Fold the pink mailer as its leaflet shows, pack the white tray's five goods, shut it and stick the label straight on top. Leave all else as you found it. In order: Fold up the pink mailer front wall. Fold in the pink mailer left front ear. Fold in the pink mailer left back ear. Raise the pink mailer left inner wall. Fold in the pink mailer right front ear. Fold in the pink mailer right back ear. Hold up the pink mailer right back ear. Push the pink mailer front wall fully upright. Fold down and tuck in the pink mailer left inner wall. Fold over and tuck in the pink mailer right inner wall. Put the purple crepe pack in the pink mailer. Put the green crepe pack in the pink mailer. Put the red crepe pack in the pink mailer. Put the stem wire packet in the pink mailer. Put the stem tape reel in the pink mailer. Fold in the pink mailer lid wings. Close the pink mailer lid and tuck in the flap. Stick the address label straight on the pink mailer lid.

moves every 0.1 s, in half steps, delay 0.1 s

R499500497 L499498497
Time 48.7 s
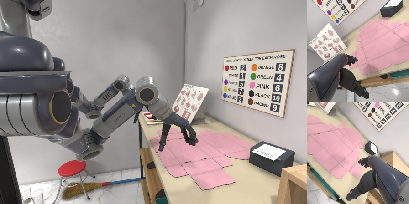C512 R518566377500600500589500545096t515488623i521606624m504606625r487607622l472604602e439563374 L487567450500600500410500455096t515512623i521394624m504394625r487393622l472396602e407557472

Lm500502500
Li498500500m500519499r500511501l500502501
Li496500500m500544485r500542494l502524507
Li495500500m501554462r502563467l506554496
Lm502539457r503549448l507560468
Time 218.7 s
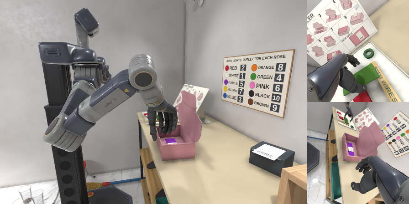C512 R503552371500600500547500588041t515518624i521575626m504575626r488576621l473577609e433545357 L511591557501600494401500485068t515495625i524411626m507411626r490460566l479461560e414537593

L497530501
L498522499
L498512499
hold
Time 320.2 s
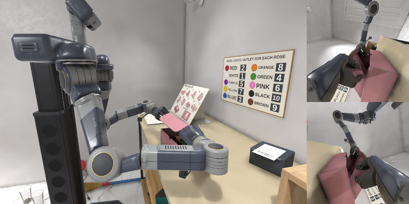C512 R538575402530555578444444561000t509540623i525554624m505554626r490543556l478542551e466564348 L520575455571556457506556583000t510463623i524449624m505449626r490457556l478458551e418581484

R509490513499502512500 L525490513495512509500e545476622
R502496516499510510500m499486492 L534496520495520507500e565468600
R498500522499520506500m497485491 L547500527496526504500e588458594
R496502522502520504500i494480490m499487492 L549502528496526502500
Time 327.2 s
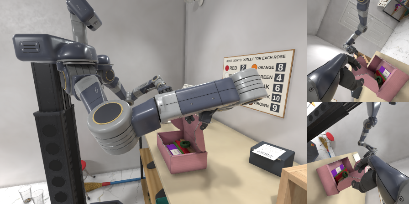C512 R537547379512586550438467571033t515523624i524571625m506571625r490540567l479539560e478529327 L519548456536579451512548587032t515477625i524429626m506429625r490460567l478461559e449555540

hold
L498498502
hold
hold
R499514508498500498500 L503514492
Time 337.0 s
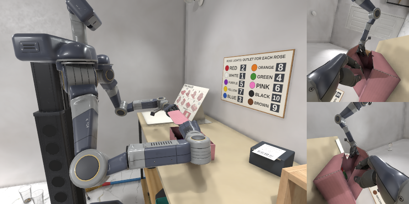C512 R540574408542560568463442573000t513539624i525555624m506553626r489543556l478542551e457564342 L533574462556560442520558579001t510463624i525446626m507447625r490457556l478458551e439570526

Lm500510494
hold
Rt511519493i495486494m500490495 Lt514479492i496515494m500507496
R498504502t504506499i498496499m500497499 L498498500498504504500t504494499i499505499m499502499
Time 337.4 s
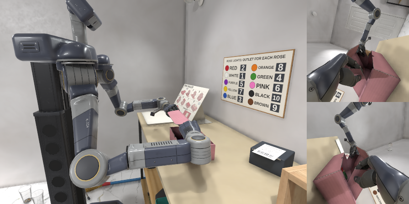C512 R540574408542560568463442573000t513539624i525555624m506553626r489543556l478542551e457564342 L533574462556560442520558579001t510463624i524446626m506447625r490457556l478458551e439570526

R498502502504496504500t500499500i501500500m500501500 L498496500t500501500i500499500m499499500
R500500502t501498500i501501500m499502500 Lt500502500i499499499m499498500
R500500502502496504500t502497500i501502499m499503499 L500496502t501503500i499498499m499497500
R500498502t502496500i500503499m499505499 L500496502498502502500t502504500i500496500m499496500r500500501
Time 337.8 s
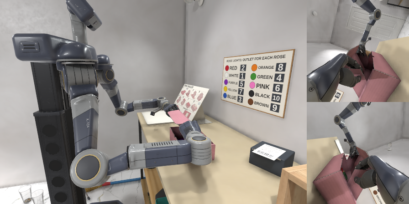C512 R540574408540560569464441572004t511537624i526558625m506555627r489543556l478542551e457564342 L533574462554560441520559578005t508465624i525444626m506445625r490457556l478458551e439569526

Rt503486501i500513500m500516499r500500503l500499501 Lt505513500i499486499m500487500r500503503l500501501
R496500500t503484500i499512500m501514499r500498506l501498505 L498498502500500502500t505512500m500487500r500502506l501502505
R494502499t504485500i498507501m501508500r501496505l500499504 L496500502t504507500m501491500r500501504l500501504
R494502499t501496500m501502500r500498506l501499506 L494502501t502501500i500497500r500500503l500501503
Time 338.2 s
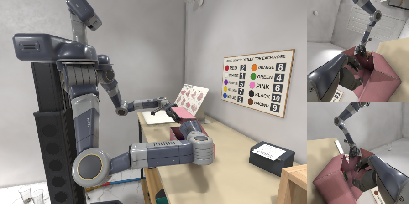C512 R540574408539560570464440571028t514525624i525569625m505568625r490542559l478540552e458564341 L533574463553560440519560578027t513476624i524433625m505433625r490460559l478460553e440569527

R492502499t500502500r500500506 L492504499r500500503l501502503
Rt499505500r500501505l501499504 Lr500500504l501501503
Rr500501504 Lr499500504
Li500501500r499500505l500500501
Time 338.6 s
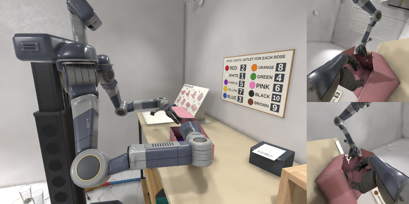C512 R539574407538560570464440571033t515522624i524570626m506570626r490540566l479539559e457564342 L532574463553560440519560578032t515477624i524429625m506430625r491460563l479462557e439569526

Lr499499505l500500501
R498500502 Ll500500501
hold
hold
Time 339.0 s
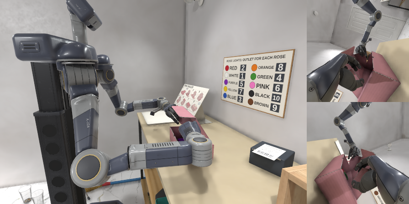C512 R539574407538560570464440571031t515524624i524570626m506570626r490540568l479539560e457564342 L532574463553560440519560578031t515477624i524430625m506430625r489460569l479461559e439569526

R486490498t500494500i500505500m500505500r500500499
R471480493t500486500i500514500m500514500 Lr501500500
R465472474t500484500i500515500m500515500
R467464458500504502500t500489500r500500499e468496482 Lr500500499
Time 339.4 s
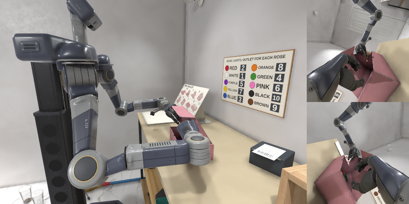C512 R537573407538560570464440571038t515521624i524573626m506573626r490540567l479539560e455565341 L532574463553560440519560578031t515477624i524430625m506430625r489459569l478461559e439569526

R464452462501518510500e449504486 Lr500500498
R463446476504532519500e429516502
R463444490505542523500 Lr500500498
R466444500505546525500
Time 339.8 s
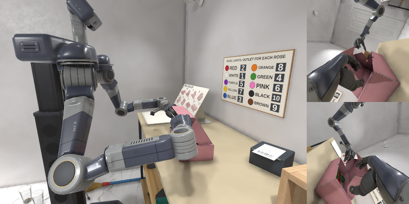C512 R530564399542562567474438574064t515507624i524586626m507586626r490540566l479539560e443567340 L532574463553560440519560578031t515477624i524430625m506430625r490459568l478461559e439570526

R469444507507548527500 Lr500501498
R469446507507548527500e443510522
R469448505505548527500
R471450505505544525500
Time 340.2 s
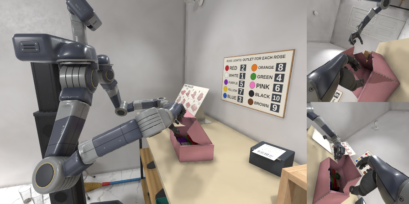C512 R522551399551569551517434573064t515507624i524586626m507586625r490540566l479539560e428570345 L532574463553560440519560578031t515477624i524430625m506430625r490460566l478461559e439569526

R477460505506534519500
R483472504505524513500
R492484501503514506500
hold
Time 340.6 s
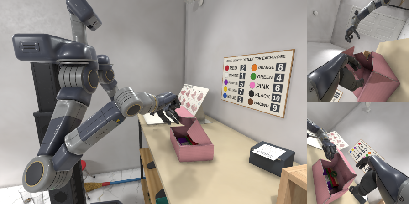C512 R518543399553575539545436562064t515507624i524586626m507586625r490540566l479539560e424570345 L532574463553560440519560578031t515477624i524430625m506430625r490460565l478461559e439569526

hold
hold
hold
Lr500500501
R496502500
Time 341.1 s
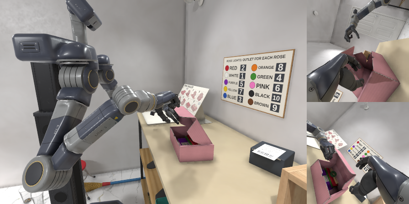C512 R517542399553576539547436561064t515507624i524586626m507586625r490540566l479539560e424570345 L532574463553560440519560578031t515477624i524430625m506430625r490460565l478461559e439569526

hold
hold
hold
R504496515500508504500 L484490500t500509500i500490500m500490500
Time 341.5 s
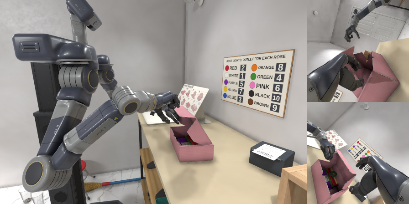C512 R517543399553576539547436561064t515507624i524586626m507586625r490540566l479539560e423570346 L532574463553560440519560578031t515477624i524430625m506430625r490460566l478461559e439569526

R511492531499516506500 L467478506t500517500i500482500m500482500
R513488544501524508500 L459468526t500521500i500479500m500479500
R514486552503528508500 L463458546502500502500i500486500m500486500e473492521
R518486554501530508500e590502502 L485448559509498511500e504466551
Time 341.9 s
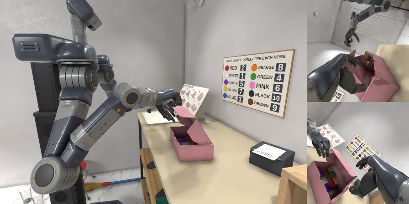C512 R520542405553578533556439555064t515507624i524586626m507586625r490540566l479539560e429570345 L526570465553560441519560578064t515492624i524413625m506413625r490460566l478461559e434571526

R518486552501530510500e612486493 L511438566516498522500e538438575
R520484551503532510500e631472495 L533434560523498531500
R520484553503532508500e646458508 L552434552526498535500
R522484555503532508500e656442526 L571442534526498535500
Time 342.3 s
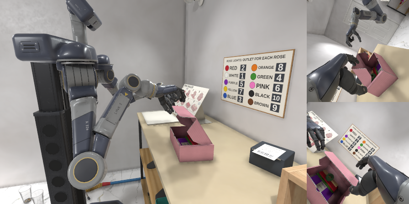C512 R524539416553582522572443540064t515507624i524586626m507586625r490540566l479539560e453568345 L527558479544574449510553584077t515500624i524407625m506407625r490460566l478461559e440558540

R524482559503534510500e659432556 L595470497524502533500
R524484557503532512500e636434580 L609496464521504529500
R525492543500524518500e599442570 L602512449515506524500
R527498527497514524500e565452552 L588518448512504519500
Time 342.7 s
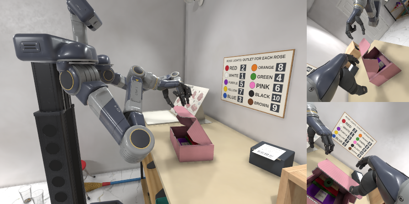C512 R529536428550586511584449520064t515507624i524586626m507586625r490540566l479539560e485555355 L546552480522590463499538593078t515500624i524407625m506407625r490460566l478461559e467535542

R530502518495508530500 L575528440510504515500
R533508512494506534500 L562542431509504511500
R535512508494504536500 L543558426507502507500
R534512506496500534500 L522568428
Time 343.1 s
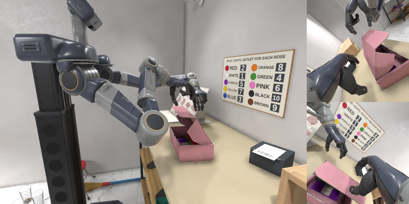C512 R537538432527596503595473513064t515507624i524586626m507586625r490540566l479539560e496546366 L565559466507595470498531595078t515500624i524407625m506407625r490460566l478461559e488524522

R526508503497500528500 L508572430502500500500
R518506502498500520500 L500570432
R510504501499500512500 L499558439
L499542454
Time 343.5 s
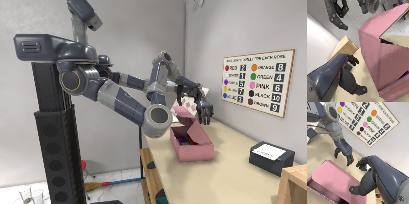C512 R542540433508600501599492514064t515507624i524586626m507586625r490540566l479539560e500542370 L567574451505595471498529596078t515500624i524407625m506407625r490460566l478461559e493528507

L499524474
R498498500 L497510490
hold
hold
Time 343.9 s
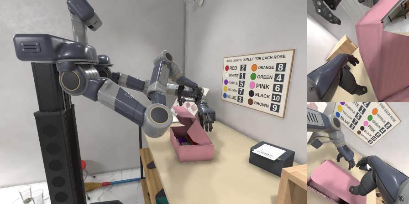C512 R542540433507600501599493514064t515507624i524586626m507586625r490540566l479539560e500541370 L568579445506595471498529596078t515500624i524407625m506407625r490460566l478461559e494529501

hold
hold
L494498501
R498498500 L494496501
hold
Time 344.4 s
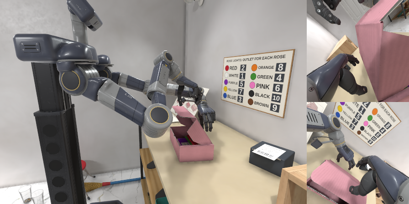C512 R542540433507600501599493514064t515507624i524586626m507586625r490540566l479539560e500541370 L568579446506595471498529596078t515500624i524407625m506407625r490460566l478461559e493529501

hold
R498500500 L496500500
R498514500500500504500 L496514500
R500530500499500508500 L496530500
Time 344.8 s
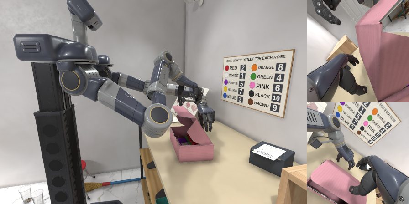C512 R542540433507600501599493514064t515507624i524586626m507586625r490540566l479539560e500541370 L568579446506595471498529596078t515500624i524407625m506407625r490460566l478461559e493530501

R502536500499500510500e493512495 L496536500
R502530498499500508500e493508493 L496530500
R500518500500500504500 L496516500
hold
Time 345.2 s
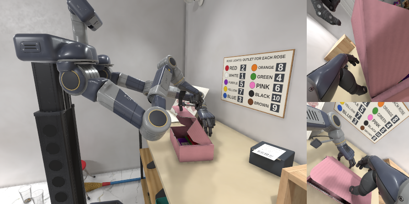C512 R543547433500600500599500514064t515507624i524586626m507586625r490540566l479539560e499544370 L568587446506595471498529596078t515500624i524407625m506407625r490460566l478461559e494530496

hold
L494498501
R498498500
hold
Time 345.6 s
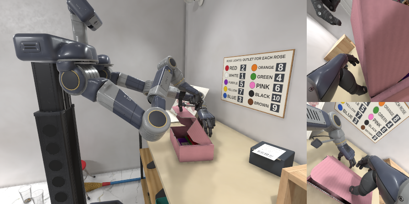C512 R542548433500600500599500514064t515507624i524586626m507586625r490540566l479539560e498544370 L568587446506595471498529596078t515500624i524407625m506407625r490460566l478461559e494530495

R496504500t500507500i500492500m500491500
R494512499i500490500m500490500
R490520499t500506500i500496500m500495500
R486526498t500505500i500497500m500497500
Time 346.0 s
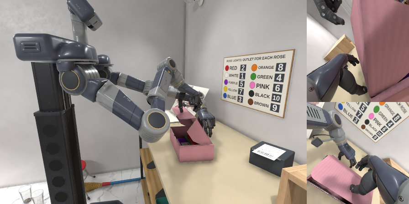C512 R542550433500600500599500514051t515512624i524578626m506578626r490540566l479539560e498545369 L568587446506595471498529596078t515500624i524407625m506407625r490460566l478461559e494530495

R486530500t500504500
R488530499t500502500m500498499
R488528499500500498500t501511499i499493499m500494498r500500498l500501498
R490526499501500492500t502521496i499489498m500490497r500500497l500500497
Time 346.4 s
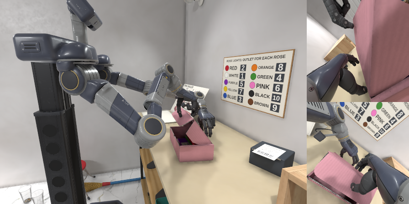C512 R540555433500600500599500514046t515515624i524577626m506576625r490540566l479539560e494550368 L568587446506595471498529596078t515500624i524407625m506407625r490460566l478461559e494530495

R492524499502500484500t500501500i500501500m500501501r500500501l500500501
R494524499502500482500t500496501i501505501m500505502r500500501l500500502
R498526500502500484500t499494501i501507501m500507502
R500528500501500488500t500497501i500502500m500502500e478520485
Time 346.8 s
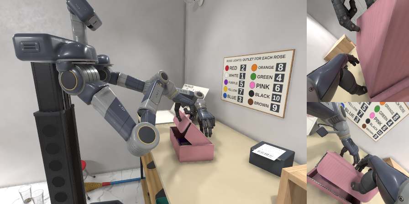C512 R538561433511599502598489514043t515517624i524576626m506576625r490540566l479539560e489555366 L568587446506595471498529596078t515500624i524407625m506407625r490460566l478461559e494530495

R502528500e481514488
R504528500t500501500
R502528498500500496500t500503500
R498526498501500490500t500505500
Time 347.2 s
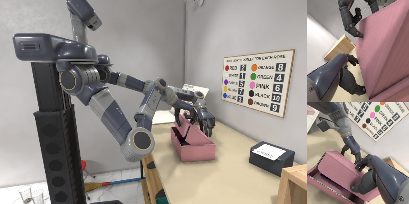C512 R539567433515599502598485514049t515513625i524577625m507577625r490540566l479539560e485559363 L568587446506595471498529596078t515500624i523407625m506407625r490460566l478461559e494530495

R492524499502500484500t500511499i500496500m500496500l500500499
R486524498502500480500t501522497i499491499m500491498r500500497l500500497
R482524498503500476500t501525495i499489498m499489497l501500497
R476526497503500474500t501515497i499493499m499492498r500500497e433536484
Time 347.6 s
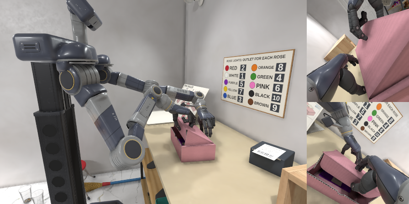C512 R538571432527596504595473514041t515519625i523575625m507576625r490540564l478539558e476565361 L568587446506595471498529596078t515500624i523407625m506407625r490460566l478461559e494530495

R472528497503500476500t500503499i500497499m500496499r500500497l501501498
R472530497502500478500t500497500i501500500m500499500l500500498
R476524499502500484500r500501498l500501498
Ri500498500r500501498l500501498
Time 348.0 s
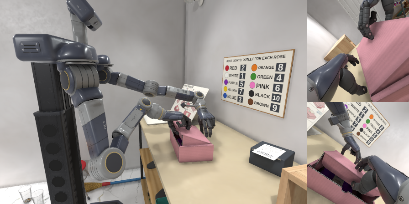C512 R533576432545589506588455513043t515519624i524576625m506577625r490540561l479540555e461572358 L568587446506595471498529596078t515500624i524407625m506407625r490460566l478461559e494530495

R496504502500500500500t500502500m500497500
Rt500502500
Rt500504500m500495499
Ri499496500
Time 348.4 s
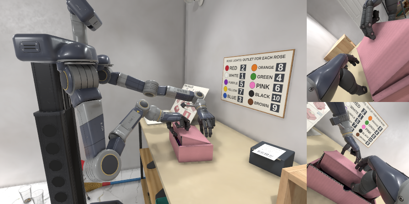C512 R533576432546589506588453512046t515516624i524576625m506577625r490541559l479541553e457573358 L568587446506595471498529596078t515500624i524407625m506407625r490460566l478461559e494530495

hold
R492500499499500506500t500506499
R483494494498500514500
R473490491498500522500i500496499
R467494492495500528500
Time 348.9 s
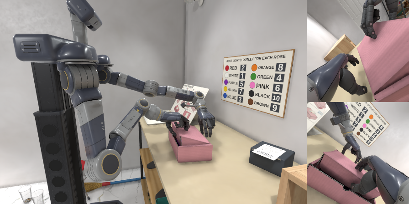C512 R531576431542591506590458512046t515515624i523576626m506577625r490541559l479541553e458573358 L568587446506595471498529596078t515500624i524407625m506407625r490460566l478461559e494530495

R466504494495500528500
R472520497497500524500i500497500m500496500l500500501
R480532498498500520500t500507500r500500501l500499501
R488538499496500516500m500494499
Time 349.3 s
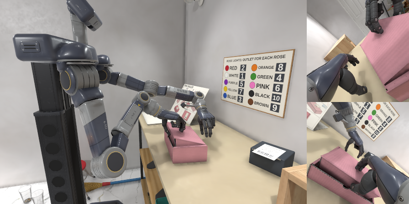C512 R524577430525597504596475513047t515515624i523576625m506579625r490541559l479541554e461573361 L568587446506595471498529596078t515500624i524407625m506407625r490460566l478461559e494530495

R494534499499500510500t501510499i500495499m500493498
R498532500499500506500t501510499m500494499e491500495
R502532500t501506500e493500495
Ri500496500m500496500l501500501
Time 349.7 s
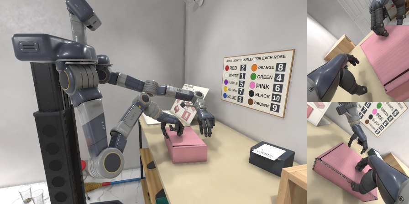C512 R522581430519598503597481513043t515518624i524576625m506576624r490541560l478540555e460573361 L567587446506595471498529596078t515500624i524407625m506407625r490460566l478461559e494530495

Rt501507499i500497500m500498500
Rt501509499i500496500m500497500r499501499l500501499
Rt500507499i500498500m500498500r499501498l500501498
R500508500t501511498i499495500m500496500 L500492500t500490500i500509500m500508500
R498488500t501513498 L500480500t500486500i500512500m500512500
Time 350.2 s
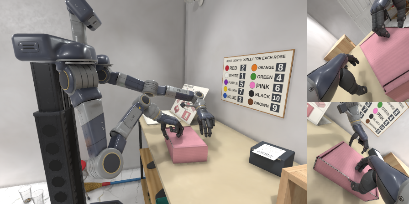C512 R522582430519598503597481513040t515518624i524573625m507573624r490542559l478541554e459574361 L567587446506595471498529596078t515500624i524407625m506407625r490460566l478461559e494530495

R503458494t501514498i499493499m500495499 L500470502t500487500i500512500m500512500
R510428487500498496500t501512498i500493499m500495499r500500501l500500501 L496462502t500488500i500512500m500512500
R527424471504492486500t500509498i500493499m499494499 L494454501t500490500i500512500m500512500e501486526
R554442452508488479500t499492502i501503501m500503502r500499503l501499502 L494450501t500492500i500505500m500505500
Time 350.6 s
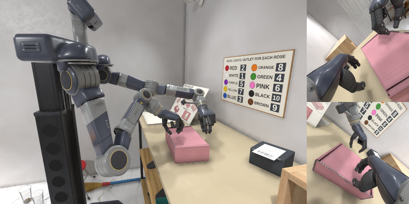C512 R524574429519598503597481514020t516532622i523567624m507567623r490542559l478541553e465571361 L568581446506595471498529596048t515485624i524422625m506421626r490460566l478461559e494530499

R545470461506492485500t499497502i500502501m500501502r500498506l501498505e480494464 L494466499t500498500i500504500m500504500
R516490484503498492500t499493503i501503502m500503502r500499506l501498505e494496483 Lt500498500m500502500
Rt500504500i500498500m500498500r500500503e498498496 Lt500497499i500503499m500504499r500500499
Rt500497500i501500500m500500501r500500501l500500501 L498498502t500501500i500501500m500501500r500500499
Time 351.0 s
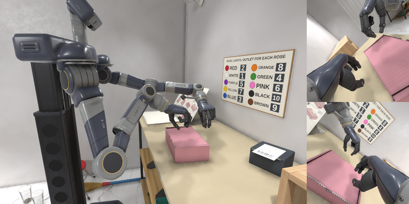C512 R532566422528596508594471519023t515529624i523567625m506567625r490540565l479539558e463570355 L568575446506596471498529596033t515478624i524429625m506429626r490460566l478461559e494528503

Ri500501500m501500500r500500501 Lt501496499i500503499m500503499
Ri500501500m500501500 L496498500t501488498i499506499m500506498r500499498l501499498
L496498500t500500501i500499500m500499500r500500501l501500500
R502496496500498498500 L496496500r500500501l500500501
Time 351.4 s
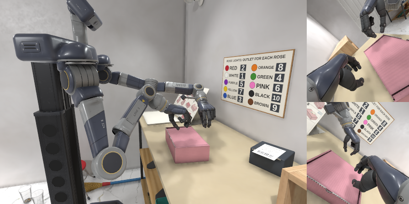C512 R532566422529595508594470518025t515527624i524567625m507567625r490540566l478539559e463570355 L568575446506595471498529596028t515475623i524432625m506432625r490460565l479461559e494527503

R511492489500498496500 L496490502
R536482470506494487500 L493474505502498500500
R566474447509488477500 L487456507504498500500
R584468433511486471500 L481444510506498501500
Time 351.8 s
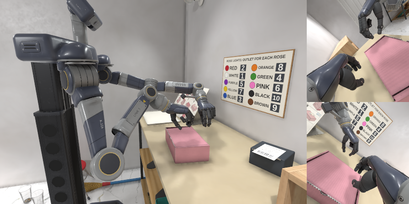C512 R536564419533594511592466520026t515526624i524567625m506568625r490540566l478539559e461570353 L568572446506596471497529596030t515476625i524430625m506430625r490460566l478461560e493527505

R586468429512484469500e474478449 L476442513508498503500
R586474431512484469500e484468444 L470444519512496503500
R584482433512486469500e494462445 L459450526514492504500
R582490437511486471500 L452456531515492506500
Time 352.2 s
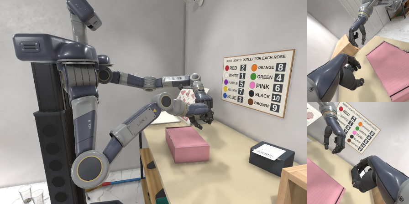C512 R553558407548585521581448526026t515526624i524567625m506568625r490540566l478539559e455565342 L564562448505597476496524597031t515476625i524430625m506430625r490460566l478461560e491524514

R577496442511486471500 L452458533515492506500e484468549
R568502447511488475500 L461464526514494504500
R556506452508492479500 L470472519510496503500
R549506455506496483500e564346449 L474478515510496503500
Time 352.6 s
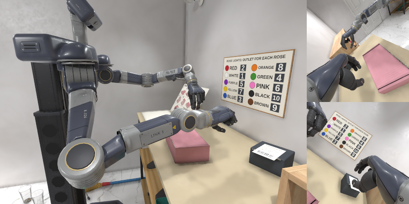C512 R573557394562570535564429529026t515526624i524567625m506568625r490540566l478539559e459548326 L554551456503599489488511599031t515476625i524430625m506430625r490460566l478461560e487518526

R551504456506496483500e568384490 L474478517510496503500
R559504456508490479500e572426518 L474478519508496503500
R561504455508488479500e571464534 L476478517508498503500
R546504465506490483500e554492534 L478482514508498503500
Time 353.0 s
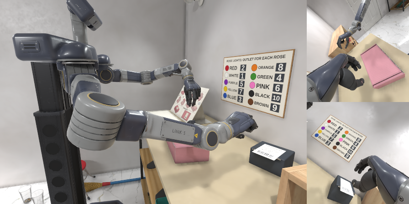C512 R585558383569559541552419528026t515526624i524567625m506568625r490540566l478539559e473521321 L548547459502600496485504599031t515476625i524430625m506430625r490460566l478461560e485514530

R529502479503494488500 L483486510506498503500
R511500491
hold
L496498502
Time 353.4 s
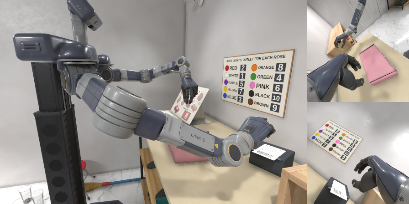C512 R593559378572552547543414528026t515526624i524567625m506568625r490540566l478539559e481520326 L545544461500600500484500599031t515476625i524430625m506430625r490460566l478461560e484511532

hold
hold
hold
L500498502
hold
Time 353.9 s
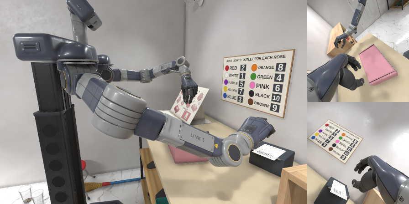C512 R593559378572552547543414528026t515526624i524567625m506568625r490540566l478539559e481520326 L545544462500600500484500599031t515476625i524430625m506430625r490460566l478461560e484512532

hold
L498500500
hold
L498500502
